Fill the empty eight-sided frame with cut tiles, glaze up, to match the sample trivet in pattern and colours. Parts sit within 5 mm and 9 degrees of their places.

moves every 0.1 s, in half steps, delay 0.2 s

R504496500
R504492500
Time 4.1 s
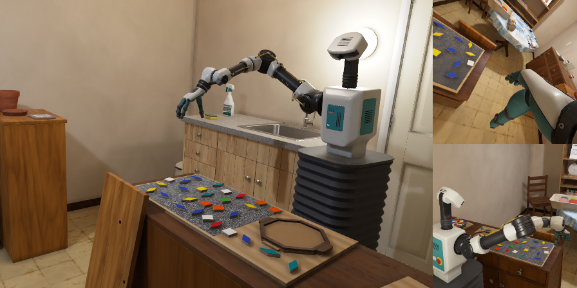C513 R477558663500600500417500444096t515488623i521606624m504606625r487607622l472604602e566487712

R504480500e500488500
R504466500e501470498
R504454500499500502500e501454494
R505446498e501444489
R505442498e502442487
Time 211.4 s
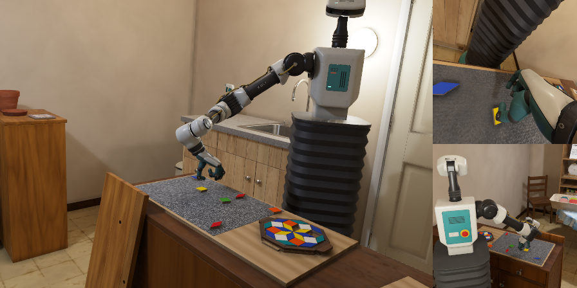C513 R499613593500600500597500525022t517521607i517573608m507543574r490540566l479539560e520538644

R458504584502458501500
R468512564502470501500
R480522544502480501500
R489528526502488501500
R498522508
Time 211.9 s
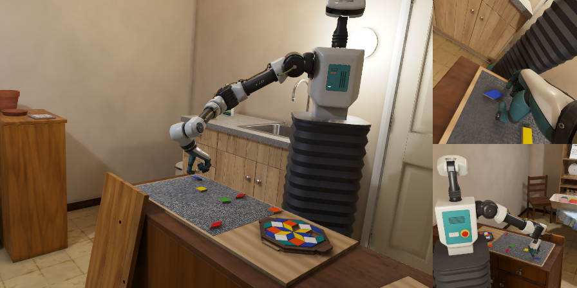C513 R489616614500600500583500556022t517521607i517573608m507543574r490540566l479539560e518534650

R502512501
hold
hold
R502496501
hold
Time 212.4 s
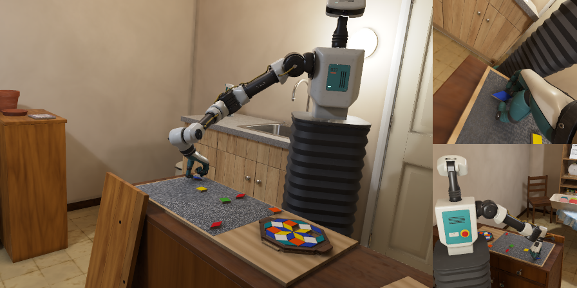C513 R488620615500600500582500558022t517521607i517573608m507543574r490540566l479539560e520538648

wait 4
R504496497
hold
hold
hold
R503504499500498500500t500505500i500495500
R504510500
R504506500i500495500
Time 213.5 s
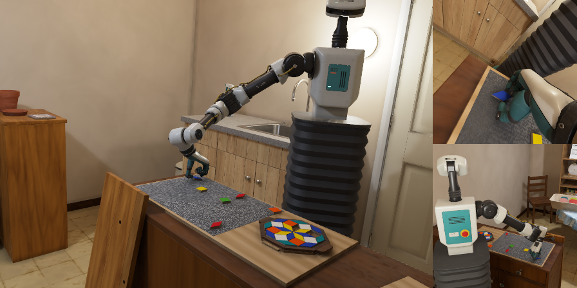C513 R488620615500600500582500558022t517522607i517573608m507543574r490540566l479539560e521538648

Ri501495500
Ri501495500
Rt501502500i501495500
Rt501503500i501495500
Rt500500499i500499499
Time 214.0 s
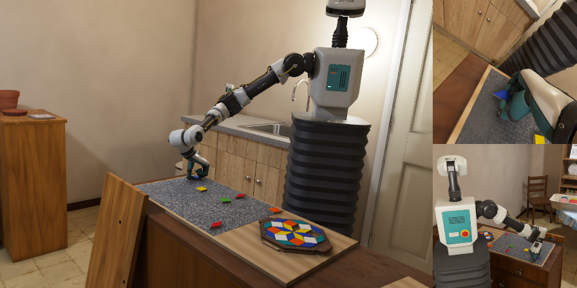C513 R488622615500600500581500558012t517527607i518564608m507543574r490540566l479539560e521540647

Rt500502498i500497498m500500499r500500499l500500499
Rt500505498i500495497m500500497r500500497l500500497
Rt500506498i501494497l501500497
R503494499m500500497r500500497
R504482500t500506497i501493497m500500497r500500497l501501497
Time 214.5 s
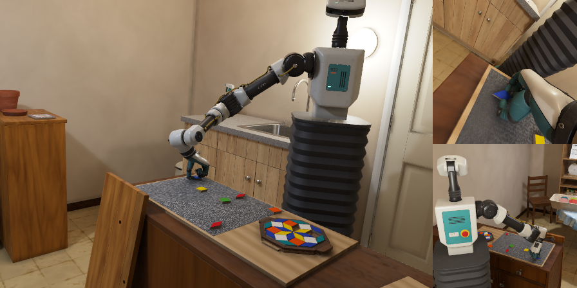C513 R488622615500600500581500558010t517528607i518563608m507543572r490540563l479539557e521539647

R504466500m500500497
R505452494500502500500m500500497r500500497l500500498
R513450482500506500500t500505498m500500497r500500497l500500498
R532464458500516500500
R552482432500526500500m500500497r499501498l500501498
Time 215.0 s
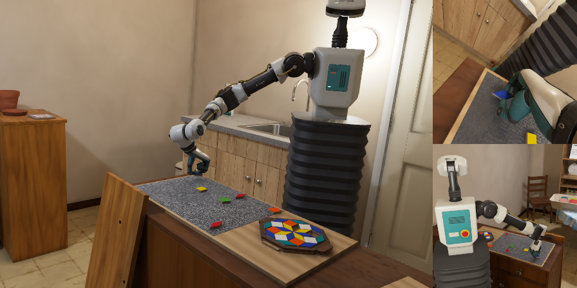C513 R489614613500600500582500557010t518529607i518563608m507544567r491540559l479540554e517532651

R570494408500534500500
R582496389500540500500
R588496381498544499500i502492496m500501498r500501499l500501499
R588496381498544499500
R589498379500544500500
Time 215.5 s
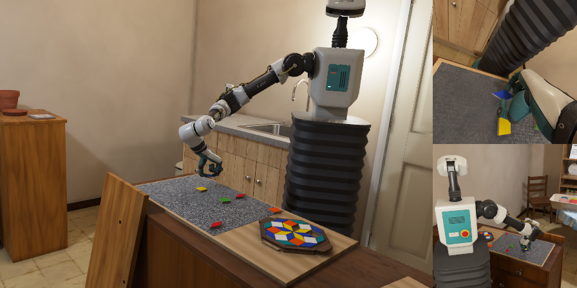C513 R507612589500600500596500529010t518529607i518563608m507544564r490541557l479541552e522541644

R588498381500544500500i501492497m500501500r500502499
R589498379498546499500
R588496381497546501500
R588496381499544502500
R588496381500544500500
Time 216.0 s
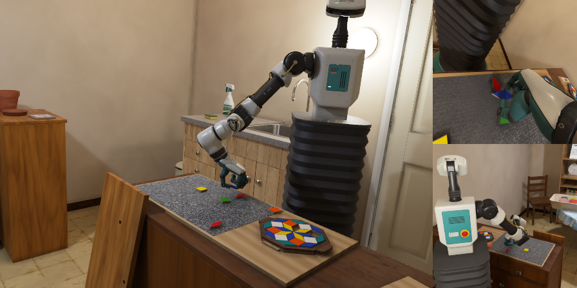C513 R529612557500600500599500489011t518529607i518563609m507545563r490543556l478541551e536555628

R588498381500546500500
R589498379497546501500
R588498381497544501500
R587496384499544502500
R580496393499540502500
